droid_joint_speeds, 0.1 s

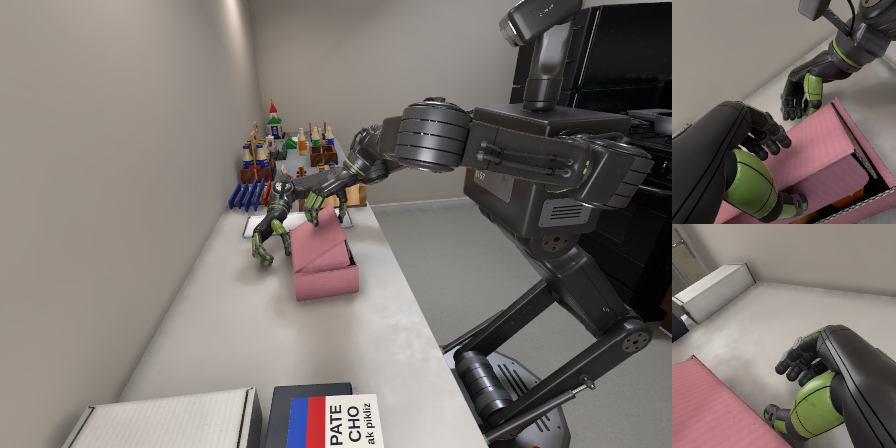R joints 67 16 -59 35 122 -62 -14, 627 -33 886, -40 74 -54, 88 47 -1, 34, tips 14 24 124, 21 72 125, 4 73 125, -12 73 122, -28 75 109. L joints 106 8 -103 100 61 -84 103, 497 -46 972, 11 2 -99, -99 -11 -11, 50, tips 13 -11 125, 21 -76 126, 4 -76 125, -13 -77 121, -28 -79 109. Torso joints 375. Base. Camera 518 688 1312, -6 -90 -44, -99 9 -5

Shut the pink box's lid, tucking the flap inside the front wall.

[0.00, 0.00, 0.00, 0.00, 0.00, 0.00, 0.00, 0.58, 0.000, 0.000, 0.000, 0.000, 0.000, 0.000, 0.000, 0.000, 0.000, 0.000, 0.000, 0.000, 0.000, 0.000, 0.000, -0.01, -0.01, 0.00, -0.04, 0.01, -0.02, 0.02, 0.64, 0.012, -0.016, 0.002, 0.000, 0.000, 0.000, 0.000, 0.000, 0.000, 0.000, 0.000, 0.000, 0.000, 0.000, 0.000, 0.000, 0.000, 0.000, 0.00]
